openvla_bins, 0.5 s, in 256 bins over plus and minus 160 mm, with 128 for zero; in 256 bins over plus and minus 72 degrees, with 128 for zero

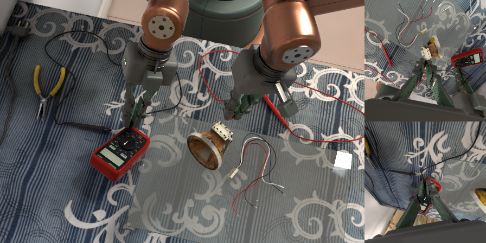R -107 -8 1079, -29 67 68, 94 5 35, 8. L 103 -21 1004, -24 42 87, -96 3 -28, 8. Camera 1805, 4 -40 -91

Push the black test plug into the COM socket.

122 138 141 128 128 128 0 128 128 128 128 128 128 0
